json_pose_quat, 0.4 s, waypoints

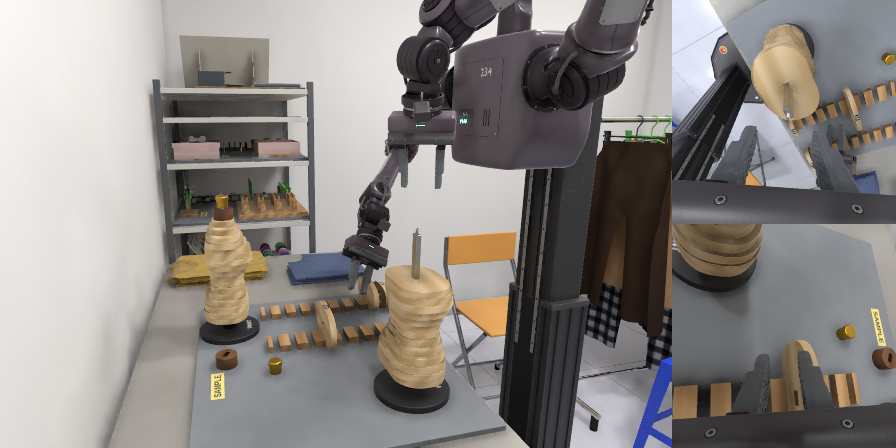R 372 -106 167, 41 53 -74, 89 -5 46, 25. L 349 162 468, -13 -20 -97, 84 -55 0, 49. Base. Camera 736 898 580, -28 -93 -23, -96 29 0
{"right": {"position": [0.372, -0.106, 0.167], "rotation": [0.029, -0.629, -0.689, -0.360], "gripper": 0.025}, "left": {"position": [0.349, 0.162, 0.468], "rotation": [0.058, 0.872, 0.473, -0.107], "gripper": 0.049}, "base": [0.000, 0.000, 0.000]}

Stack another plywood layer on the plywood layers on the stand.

{"right": {"position": [0.442, -0.169, 0.128], "rotation": [0.177, -0.702, -0.666, -0.180]}}
